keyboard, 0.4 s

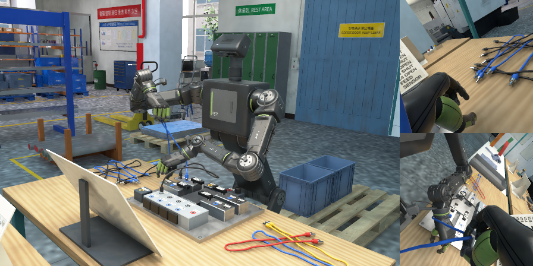R -161 327 1583, 0 100 2, 71 1 -71, 0, tips 16 40 107, 19 50 109, 6 45 63, -10 43 56, -22 42 51. L -149 567 1568, -32 94 13, 90 25 37, 15, tips 15 -26 124, 15 -69 126, 6 -43 74, -10 -40 66, -22 -38 59. Base. Camera 612, 1 23 97, 100 -3 0

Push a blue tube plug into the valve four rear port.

R> d1 L> a1 f2 w3
